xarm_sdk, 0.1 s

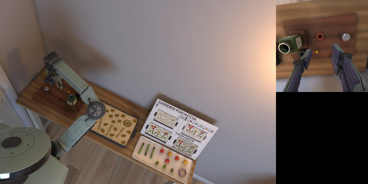R 605 254 182, 0 0 -100, 0 100 0, 46. Base. Camera 95 -355 1397, 54 11 -84, 49 -85 20
arm.set_servo_cartesian([605.0, 253.9, 181.6, -180.0, -0.2, 179.8])
arm.set_gripper_position(329)
base.move(0.0, 0.0, 0.0)

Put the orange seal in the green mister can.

arm.set_servo_cartesian([603.3, 252.7, 166.1, -180.1, -0.2, 179.8])
